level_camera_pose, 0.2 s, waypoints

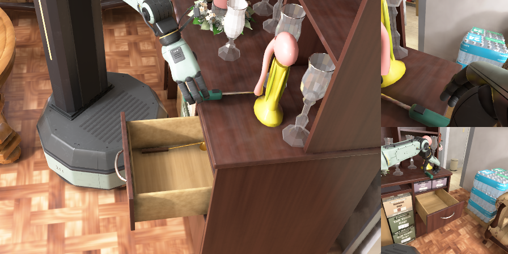R 97 966 1018, 41 91 9, 21 0 -98, 53, tips 20 19 149, 27 91 150, 5 91 150, -16 92 146. Camera 1360, 5 75 66, 100 -7 0
R524741505541591509521500402053t500500500i500500500m500500500r500500500

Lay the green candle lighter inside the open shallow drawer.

R526746505541591509521500402045t500504500i500494500m500495500r500495500
